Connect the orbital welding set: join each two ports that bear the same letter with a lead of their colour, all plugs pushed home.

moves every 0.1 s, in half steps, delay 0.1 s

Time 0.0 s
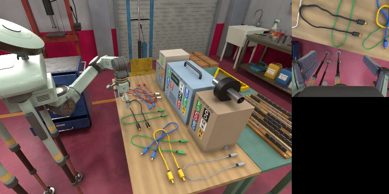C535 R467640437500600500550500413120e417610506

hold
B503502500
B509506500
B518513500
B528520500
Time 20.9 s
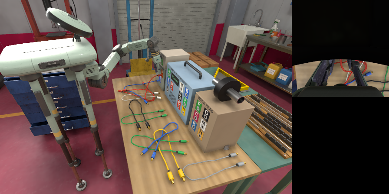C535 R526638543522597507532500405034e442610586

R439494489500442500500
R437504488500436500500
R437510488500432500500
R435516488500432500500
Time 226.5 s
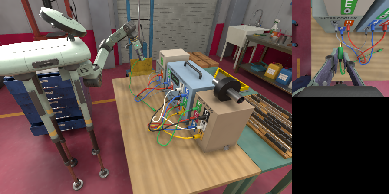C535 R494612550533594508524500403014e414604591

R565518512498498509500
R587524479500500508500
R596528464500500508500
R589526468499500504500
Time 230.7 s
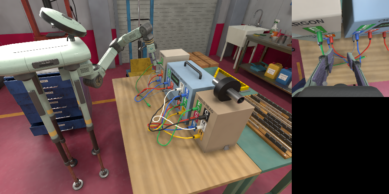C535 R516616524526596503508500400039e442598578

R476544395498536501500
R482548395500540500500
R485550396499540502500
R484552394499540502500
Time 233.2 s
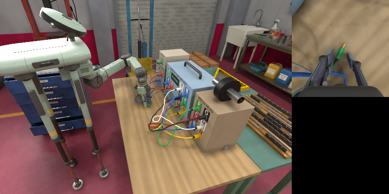C535 R505677484522596485442500419039e461629577

hold
R500502500501500502460
hold
hold
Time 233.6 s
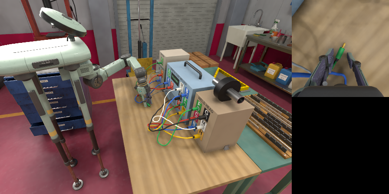C535 R505677484521597485442501419034e461629577

R498502499498500501500
hold
R500502500
hold
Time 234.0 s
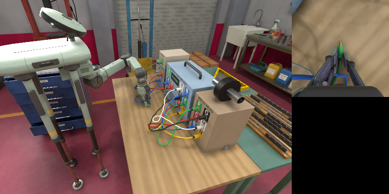C535 R504677484521597485442500419015e461629577

hold
hold
hold
hold
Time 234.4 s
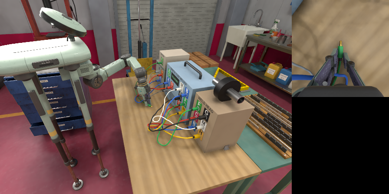C535 R505677484521597485442500419014e461629577

hold
hold
hold
hold
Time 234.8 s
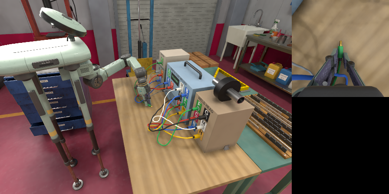C535 R505677484521597485442500419014e461629577

hold
R500502500500500500510
R500502500500500500507
hold
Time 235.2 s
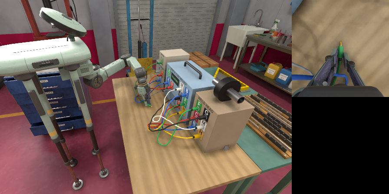C535 R504677484521597485442500419020e461629577

hold
R502502499
R504502499
R507502496
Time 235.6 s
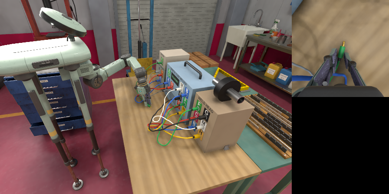C535 R505677484521597485442500419021e461629577

R507502496
hold
hold
R502502499498500499478
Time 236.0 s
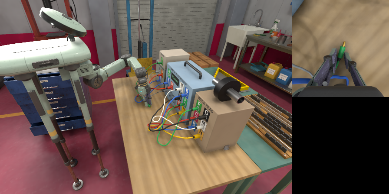C535 R505677483521597485442500419021e462629576

hold
R502502499500500500500
hold
hold
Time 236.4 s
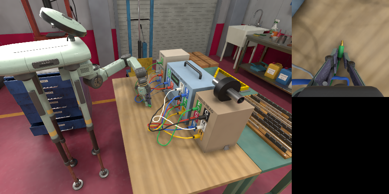C535 R505677483521597485442500419015e461629576

hold
hold
hold
hold
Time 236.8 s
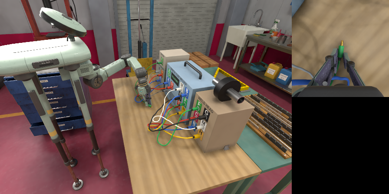C535 R505677483521597485442500419014e461629576

hold
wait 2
R500502500500500500517
hold
hold
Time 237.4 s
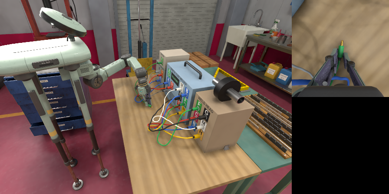C535 R505677483521597485442500419019e461629576

hold
hold
hold
R502502501500508500500
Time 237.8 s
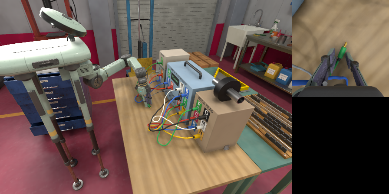C535 R505677483521597485442500419031e461629576

R502500501500522500500
R502500501498526501500
R500500500498518501500
hold
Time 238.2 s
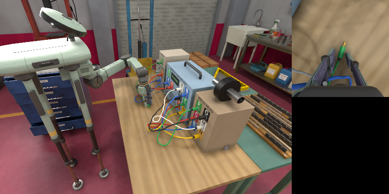C535 R506677483518597482431499428031e461631577

hold
R501502498500508500500
R503502497500518500500
R503502495500526500500
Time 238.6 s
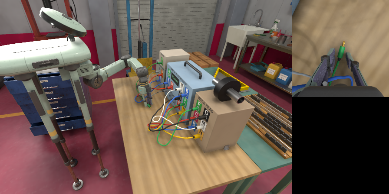C535 R506677483517597481427500432032e461632577

R502502493500528500500
R502504493499524498500
R503504495499518498500
R501504498500510500500
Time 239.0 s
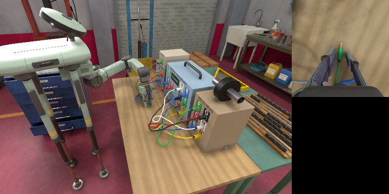C535 R506677482515597479416500445032e462633577

hold
hold
R502502499498500501468
hold
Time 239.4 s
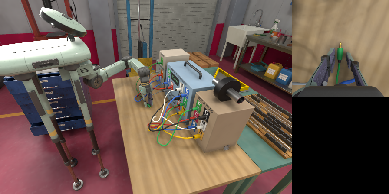C535 R506677482514597479415500447030e462633577

hold
hold
hold
hold
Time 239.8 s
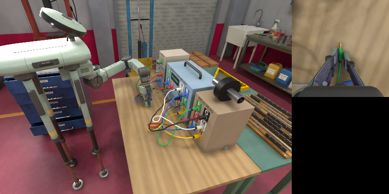C535 R506677482514597478415500447015e462634577

hold
hold
hold
hold
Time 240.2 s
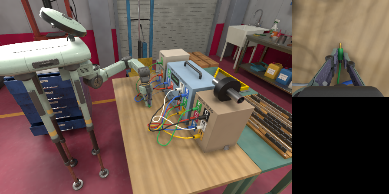C535 R506677482514597478415500447014e462634577

hold
hold
R490486492
R476470486500498500500
R453464471500496500500
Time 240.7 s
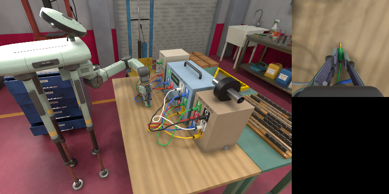C535 R504674481514597478416500446014e462632576

R433466460500492500500
R425460460500486500500
R430448471500478500500
R440436485499472502500
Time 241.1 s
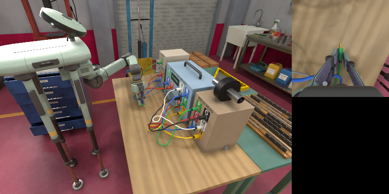C535 R490666473517596480422501438014e463623573

R449428495499468502500
R462422506501466502500
R473420514500464500500
R478420518500462500500
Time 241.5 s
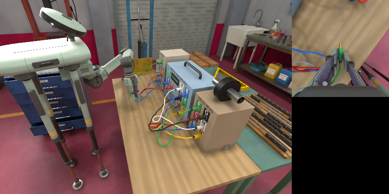C535 R481650474521596484438500421014e459610571

R482420519498462501500e480456493
R489420522501460502500e492470492
R505426528501458502500e486470493
R539448539501460502500
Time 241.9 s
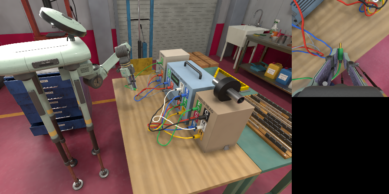C535 R479634478524597490464500407014e456602570

R574472551500464500500
R596490557500464500500
R602494558502466499500
R602492556501466498500
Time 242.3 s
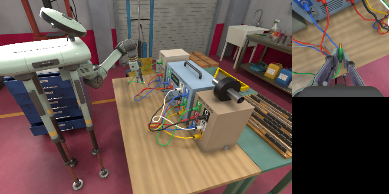C535 R496630489525597496488499401014e453601572

R600492556501466498500
R600494556501466498500
R597494555501468498500
R596494551501470498500
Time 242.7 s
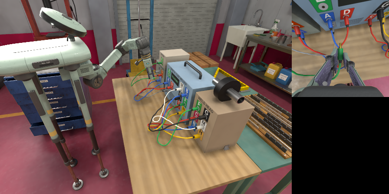C535 R517628501525597503512500401014e454600570

R587496545501474498500
R566500532501484498500
R549502520499492498500
R527504509
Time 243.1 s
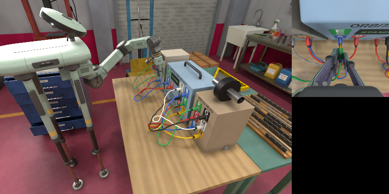C535 R531628508524597506525500403014e458599566

hold
hold
hold
hold
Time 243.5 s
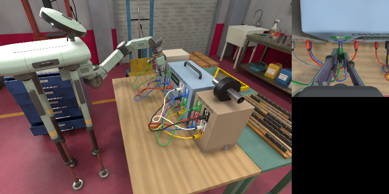C535 R532628509525597506525500403014e458600566

R511500501
R521500503
R526500505
R524500506501500498500
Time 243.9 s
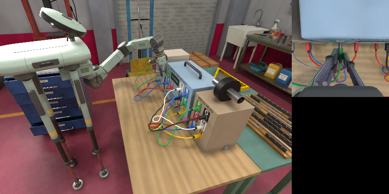C535 R535628509524597506525500403014e460600565

R527500507
R531502508502498493500
R531502508
R536504511501500489500
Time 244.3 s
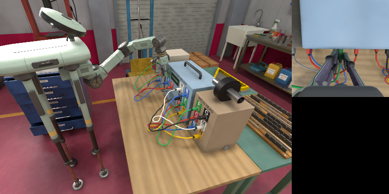C535 R538628510525597507526501403014e461600563

R532504510
R527504509
R516502504501500496500
R506502500499500498500
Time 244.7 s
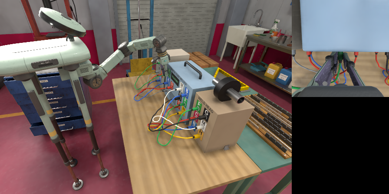C535 R539628510525597507526501403014e462600563

R504502501
R504502501499502498500
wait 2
R504502501499502498511
hold
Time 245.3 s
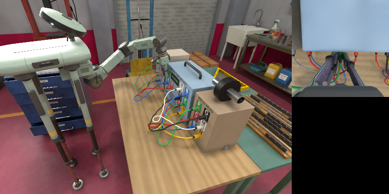C535 R539628510525597507526500403014e461600563

hold
R505502503500500500500
hold
hold
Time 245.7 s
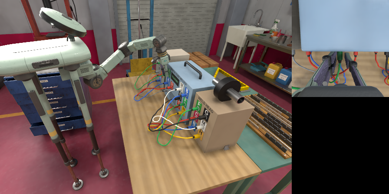C535 R539628510524597507526500403024e462600563

R499490502499500498534
R490470501
R469452494
R442448484
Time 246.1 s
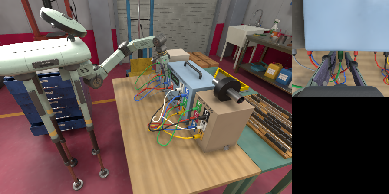C535 R538624510525597506526500403033e460598563

R422450479
R411458476
R407462477
R409466477
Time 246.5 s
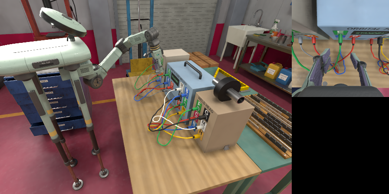C535 R521614505526596507526500403059e452592565

R425470481
R442478484
R464488491
R484496496
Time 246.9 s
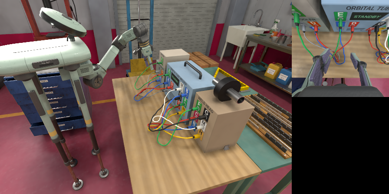C535 R507609502526596507526500403059e447589566

hold
hold
R500500500
hold
